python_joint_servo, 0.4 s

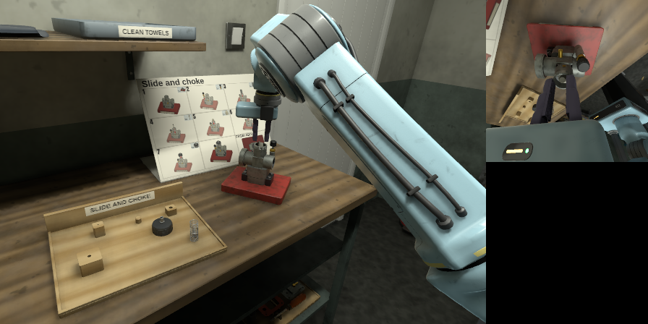R joints -9 53 -55 69 15 90 155, 660 -179 154, 2 -3 -100, -69 -73 1, 19. Torso joints 510. Base. Camera 126 350 420, 69 -59 -42, -63 -77 6
arm.servo_j([-0.164, 0.931, -0.964, 1.200, 0.266, 1.575, 2.699])
arm.gripper.move(0.019)
torso.move(0.510)
base.move(0.000, 0.000, 0.000)

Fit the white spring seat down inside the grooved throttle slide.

arm.servo_j([-0.166, 0.940, -0.962, 1.201, 0.275, 1.565, 2.704])
arm.gripper.move(0.016)
